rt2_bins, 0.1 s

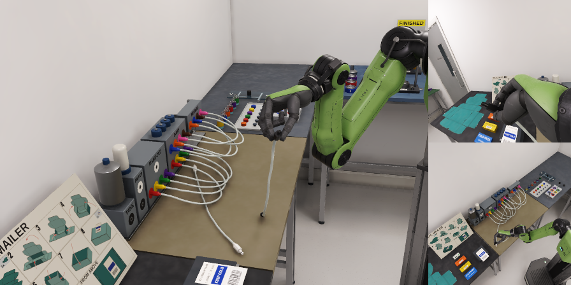R 579 -222 1284, 70 35 -62, 55 -82 15, 8, tips 13 34 125, 25 58 126, 6 56 126, -10 43 56. Base. Camera 1333 343 1720, -63 -64 -43, -69 72 -6

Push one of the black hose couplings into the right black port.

0 123 130 146 129 120 128 255 128 128 128 128 128 128 128 128 128 128 128 128 128 128 128
